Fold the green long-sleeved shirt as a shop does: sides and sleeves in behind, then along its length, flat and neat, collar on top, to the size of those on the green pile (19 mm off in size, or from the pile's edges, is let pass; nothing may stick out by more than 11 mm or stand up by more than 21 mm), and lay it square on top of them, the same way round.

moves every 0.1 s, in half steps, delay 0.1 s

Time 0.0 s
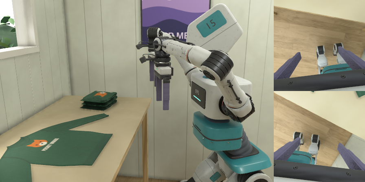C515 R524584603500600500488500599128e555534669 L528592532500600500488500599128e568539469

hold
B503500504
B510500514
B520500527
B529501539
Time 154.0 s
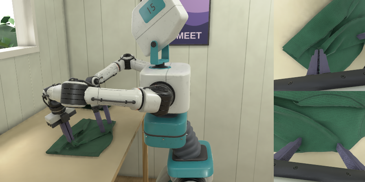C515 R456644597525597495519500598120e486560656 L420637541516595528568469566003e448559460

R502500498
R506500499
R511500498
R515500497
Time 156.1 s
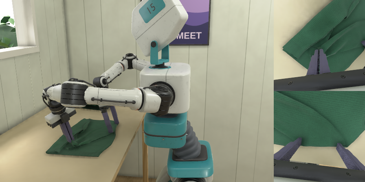C515 R467645596525597495519500598120e490560660 L420637541516595528568469566003e448559460

R511500498
R511500498e504490501
R510500500e502490498
R510500500e502498500
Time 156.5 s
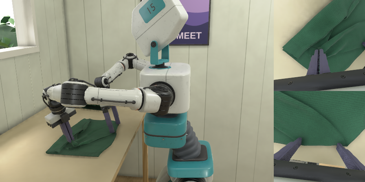C515 R469645595525597495519500598120e491559660 L420638541516595528568469566003e448559460

R510500500e503502503
R511500498
R506500499
hold
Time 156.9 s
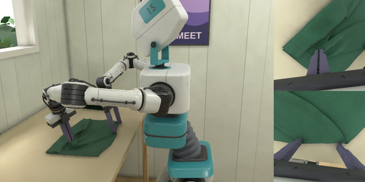C515 R472645595525597495519500598120e492559661 L420637541516595528568469566003e448559460

hold
R500484500502510502496 L503508503
R500470500503520505492 L505514503498500502500
R500464502503522507493 L507512506497500503500
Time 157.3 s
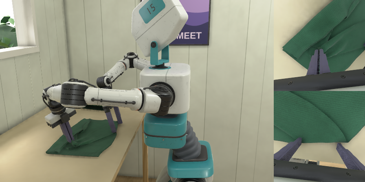C515 R472643595524597494522500598120e492558662 L420638542516595528568469566003e448559460

R497466503503522507490 L505508505497500503513
R497472503503522507500 L502506502493500505500
R497478503503524507489 L500502500490500506530
R499482506503528505500 L500498500489502506500
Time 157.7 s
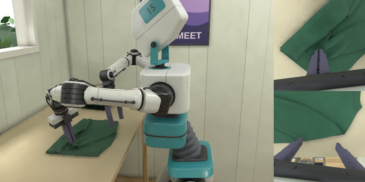C515 R471636596518598493539500592113e497554664 L421640543513596524569474567003e448558462

R500486508505530503484 L500498500489502506539
R500488510506532501500e513484505 L500498500489500506500
R499488512504534501492e517482506 L502500500489500506500
R499488514504534501500e518492510 L505506497486500507503
